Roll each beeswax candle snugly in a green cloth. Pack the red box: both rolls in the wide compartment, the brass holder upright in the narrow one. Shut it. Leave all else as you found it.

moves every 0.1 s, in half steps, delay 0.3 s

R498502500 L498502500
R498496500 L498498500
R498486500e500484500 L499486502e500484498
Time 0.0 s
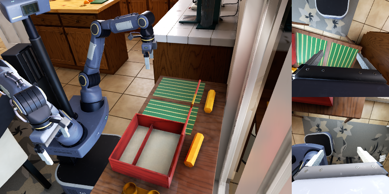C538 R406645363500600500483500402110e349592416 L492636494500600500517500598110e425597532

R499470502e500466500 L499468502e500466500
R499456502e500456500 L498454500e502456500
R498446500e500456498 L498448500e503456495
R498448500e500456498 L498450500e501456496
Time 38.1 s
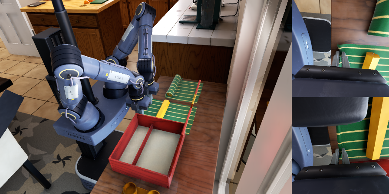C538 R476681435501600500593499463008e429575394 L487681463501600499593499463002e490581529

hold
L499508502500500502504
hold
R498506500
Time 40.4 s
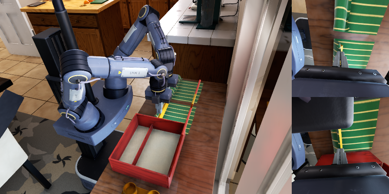C538 R502666424499600500593501463001e438581392 L513666453500600501593500463002e497586525

L500510500
hold
hold
hold
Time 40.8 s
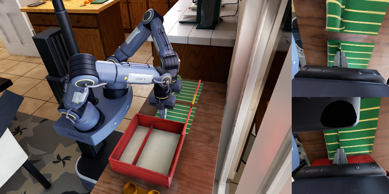C538 R504672423499600500593501463000e440582392 L515672452500600501593501463002e499589524

hold
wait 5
L496480501
R498498500 L498458507498500499540
R498478500 L499452529496500491540
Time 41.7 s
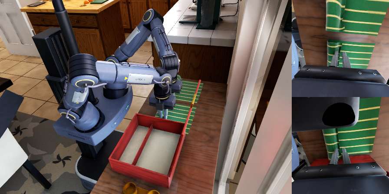C538 R504672423500600500593500463012e440582392 L515672452500600501593500463013e499589524

R497458505500500498540 L502462557494500483540
R492456518495500489540 L504482581490500476534
R486466534490500478540 L505500596487500472500
R480486552485500467536 L505510602486500470500
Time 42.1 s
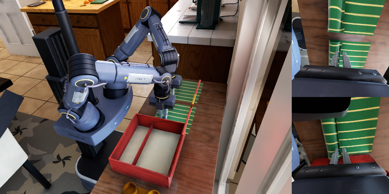C538 R504669423500600500593500463012e438581392 L515664456504600499593496463027e492582531

R476504562484500459500 L505512602488500470500
R476512562484498459500 L504510600488498470500
R478510551487498464500 L504508590489498472500
R484508537491500473500 L503506571492500477500
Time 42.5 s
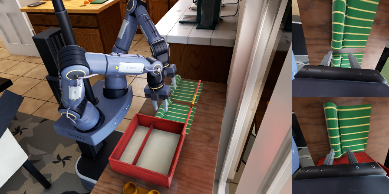C538 R502663430514599494592484463047e432576396 L516663473522597491590476464053e475575544

R488506526493500481500 L502504551494500483500
R495504512496500491500 L502502524
R497502505
hold
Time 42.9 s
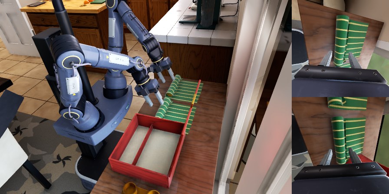C538 R498665441540590484584457467054e427571405 L517665493541590484584456467054e449568547

hold
hold
hold
L500504498
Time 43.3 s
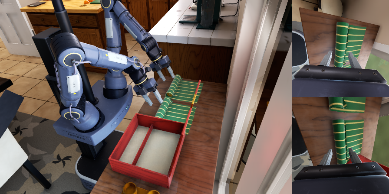C538 R497665443543588483582453468054e427570406 L518665496544588482582453468054e444567546

L499506496
hold
hold
hold
R505518497 L507518496
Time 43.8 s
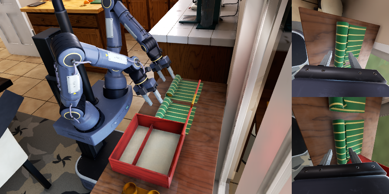C538 R497665442543588483582453468054e427570406 L518665496544588482582453468054e445567547

R515534492501502498500 L516534492502502500500
R520544491 L520542491
R516540492 L518540491500500500500
R513534495 L515534492
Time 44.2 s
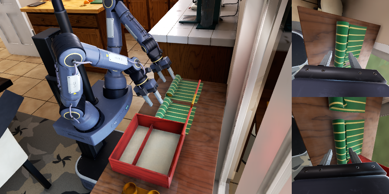C538 R499668442544588483582453467054e429571407 L520669495544588483582453467054e451568548

R509526496500500500479 L511526493500500500480
R503516497 L503514497
L500506498
hold
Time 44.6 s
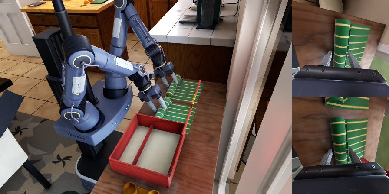C538 R502675441544588483582453467054e436573408 L523675494543588483582453467054e462571549

hold
R498502500
R500502500501500504500 L500504500502500501500
R501500498507500521496e509512471 L504502499509498518500
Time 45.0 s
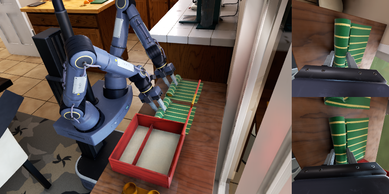C538 R502676440544588483582453467037e436574408 L523676494543588483582453467037e463572549

R505500497516500539500 L506502499516498539496e554526511
R509500496523500558500 L507502494523500558500
R509500496528500569500 L505502495528502571500
R510502498533500576500 L507504494530502579500
